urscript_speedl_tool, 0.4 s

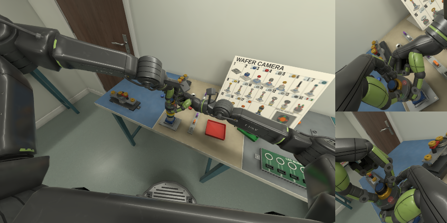R 18 396 365, -91 39 -11, -12 0 99, 35, tips 13 12 124, 14 80 125, 6 45 63, -10 43 56, -22 42 51. L 17 361 363, 1 100 1, -51 2 -86, 24, tips 20 -27 124, 24 -66 125, 6 -67 125, -10 -40 62, -21 -40 56. Base. Head 6 50. Camera 545, 0 77 63, 100 0 0

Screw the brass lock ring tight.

speedl(in_tool([0.000, 0.000, 0.000, 0.00, 0.00, 0.00]), a=5) # right
rq_move(200) # right
set_thumb([-0.003, -0.006, 0.002]) # right
set_index([0.000, 0.005, 0.002]) # right
set_middle([0.000, 0.000, 0.000]) # right
set_ring([0.000, 0.000, 0.000]) # right
set_little([0.000, 0.000, 0.000]) # right
speedl(in_tool([0.001, 0.000, 0.000, 0.02, 0.01, 0.25]), a=5) # left
rq_move(232) # left
set_thumb([-0.002, -0.016, -0.009]) # left
set_index([0.000, 0.008, -0.002]) # left
set_middle([0.000, 0.008, -0.002]) # left
set_ring([0.000, 0.000, -0.004]) # left
set_little([-0.001, 0.001, -0.005]) # left
set_base([0.000, 0.000, 0.000])
set_head([0.00, 0.00])
